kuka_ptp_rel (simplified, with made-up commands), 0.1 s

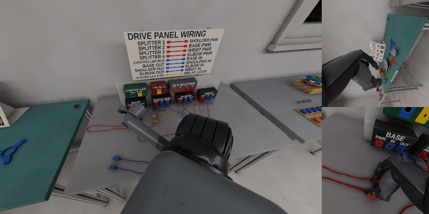R joints -9 11 4 118 -2 -87 71, 467 -374 2, 18 34 -92, 39 -89 -25, 2, tips 17 32 108, 25 56 109, 6 44 68, -13 41 60. L joints -67 89 52 135 29 -20 12, 517 391 286, 66 41 -64, -64 75 -19, 15, tips 17 -24 123, 25 -69 125, 6 -44 75, -13 -40 66. Torso joints 688. Base. Head -62 44. Camera 89 -72 597, 34 -63 -70, -88 -47 0

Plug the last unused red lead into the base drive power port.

R: PTP_REL {A1 -0.17, A2 0.59, A3 0.02, A4 1.60, A5 0.94, A6 -0.78, A7 -1.68}
R: GRIP(0.0)
L: PTP_REL {A1 -0.03, A2 -0.06, A3 0.03, A4 0.04, A5 0.00, A6 0.01, A7 -0.03}
L: GRIP(15.5)
